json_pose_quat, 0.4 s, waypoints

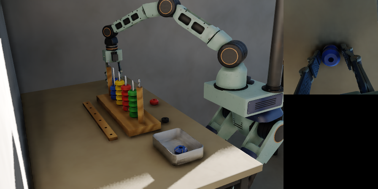R 407 -511 24, 0 -1 -100, -100 1 0, 54. Base. Camera 892 929 484, -39 -86 -34, -90 43 -5
{"arm": {"position": [0.407, -0.511, 0.024], "rotation": [0.002, 0.703, -0.711, 0.003], "gripper": 0.054}, "base": [0.000, 0.000, 0.000]}

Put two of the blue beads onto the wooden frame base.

{"arm": {"rotation": [-0.003, 0.700, -0.714, 0.005], "gripper": 0.036}}
